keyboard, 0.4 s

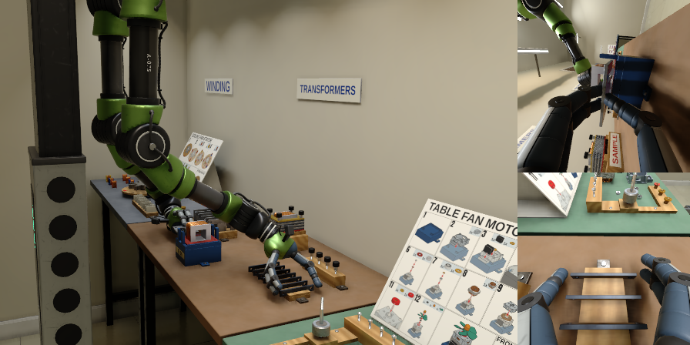R 102 486 1182, 35 60 -72, -87 -9 -49, 104, tips 0 -61 146, 12 60 146, -12 60 147. L -217 444 1538, 43 -10 -90, 5 99 -9, 0, tips 0 8 144, 12 -7 146, -12 -7 146. Base. Camera 1340, 0 17 98, 100 -2 0

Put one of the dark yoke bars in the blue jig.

R> f3 x15 thumb 0 5 0 index 0 -5 0 middle 0 -6 0 L> d7 f1 s14
